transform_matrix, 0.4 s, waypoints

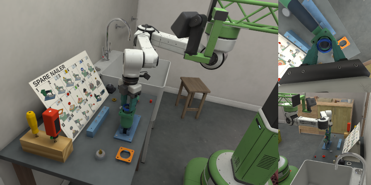R 652 272 181, 0 0 -100, -89 45 0, 44. Base. Camera 465 900 657, 19 -83 -52, -95 -29 11
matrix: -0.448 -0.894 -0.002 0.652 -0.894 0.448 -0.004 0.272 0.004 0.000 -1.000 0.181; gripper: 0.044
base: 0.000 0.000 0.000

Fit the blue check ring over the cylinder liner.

matrix: -0.448 -0.894 -0.001 0.653 -0.894 0.448 -0.002 0.271 0.002 0.000 -1.000 0.178; gripper: 0.034
